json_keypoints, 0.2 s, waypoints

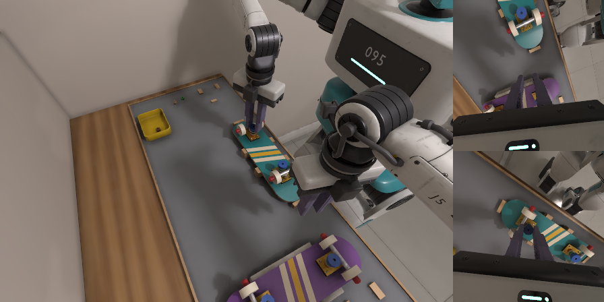R 332 -132 91, 0 0 -100, -51 86 0, 22. L 344 172 143, 0 -1 -100, -99 15 0, 23. Base. Camera 564 297 588, -19 -58 -79, -94 34 -2
{"right": {"points": [331.6, -132.3, 211.3, 343.0, -150.4, 91.4, 321.2, -114.0, 91.3]}, "left": {"points": [343.6, 172.3, 263.0, 322.3, 174.9, 143.0, 365.1, 168.2, 143.1]}, "base": [0.0, 0.0, 0.000]}

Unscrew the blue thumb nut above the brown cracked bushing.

{"right": {"points": [331.6, -132.5, 212.0, 340.5, -137.3, 92.0, 323.5, -126.9, 92.0]}, "left": {"points": [343.2, 172.6, 263.0, 321.9, 175.2, 143.0, 364.8, 168.5, 143.0]}, "base": [0.0, 0.0, 0.001]}
